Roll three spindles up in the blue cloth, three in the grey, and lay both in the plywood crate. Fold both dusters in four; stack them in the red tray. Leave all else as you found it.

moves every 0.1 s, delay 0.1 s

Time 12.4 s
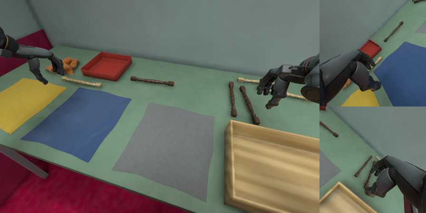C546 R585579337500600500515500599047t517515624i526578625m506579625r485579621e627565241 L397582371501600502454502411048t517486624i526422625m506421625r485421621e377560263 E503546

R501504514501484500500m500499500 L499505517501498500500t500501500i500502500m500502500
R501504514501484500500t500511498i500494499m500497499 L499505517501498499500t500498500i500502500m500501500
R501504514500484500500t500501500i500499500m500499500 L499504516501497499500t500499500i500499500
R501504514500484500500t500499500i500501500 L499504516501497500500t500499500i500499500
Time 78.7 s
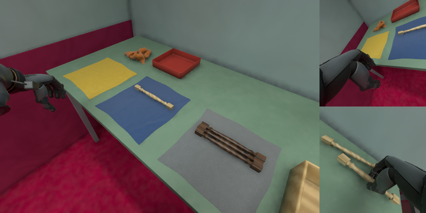C546 R711611310501600501571498570016t517529624i525561625m506561624r486558621e627537238 L410588341500600505501505400044t517483623i526423624m506423625r485423621e391505234 E503546

R473485510
R465489515501499499500
R459493518502499498500
R455495520
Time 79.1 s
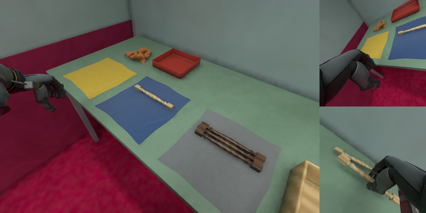C546 R700604314503600503570496571016t517529624i525561625m506561624r486558621e625529232 L410588341500600505501505400044t517483623i526423624m506423625r485423621e391505234 E503546

R454495521502499499500
R454496521503499498500
R454495521
R453496521502499499500
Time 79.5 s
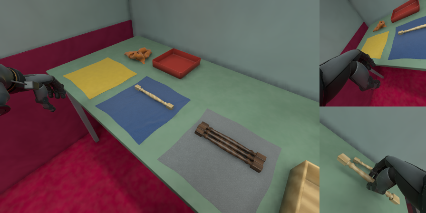C546 R680601323507600506569491572016t517529624i525561625m506561624r486558621e622523227 L410588341500600505501505400044t517483623i526423624m506423625r485423621e391505234 E503546

R454495521502499498500
R454496521502499499500
R454496521503499499500
R454495521502499498500
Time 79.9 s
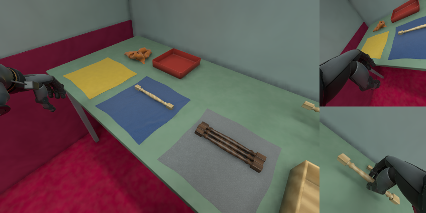C546 R660599332509599509568487572016t517529624i525561625m506561624r486558621e622522227 L410588341500600505501505400044t517483623i526423624m506423625r485423621e391505234 E503546

R453495521502499498500
R453496521502499499500
R454495521502499499500
R454495521502499498500
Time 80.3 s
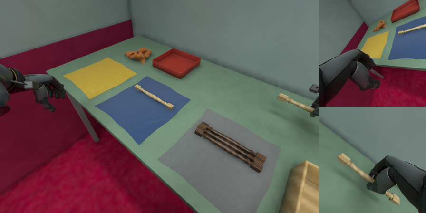C546 R640598342512599512567483572016t517529624i525561625m506561624r486558621e624526231 L410588341500600505501505400044t517483623i526423624m506423625r485423621e391505234 E503546

R454496521502499498500
R454496521502499498500
R453496520502499498500e503524529
R453497518502499498500t500511497r500499500e499523533
